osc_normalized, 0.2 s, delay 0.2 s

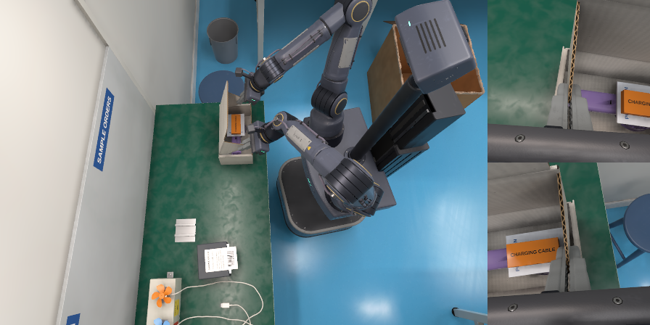R 407 -279 947, 53 -11 -84, -23 -97 -1, 2. L 439 -77 945, 69 -9 -72, -11 -99 2, 2. Base. Camera 466 361 1960, -2 -35 -94, -98 19 -5

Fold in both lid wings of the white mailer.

[-0.019, 0.005, -0.060, -0.023, -0.140, 0.002, 1.00, -0.025, 0.004, -0.057, -0.033, -0.150, -0.003, 1.00, 0.000, 0.000, 0.000]
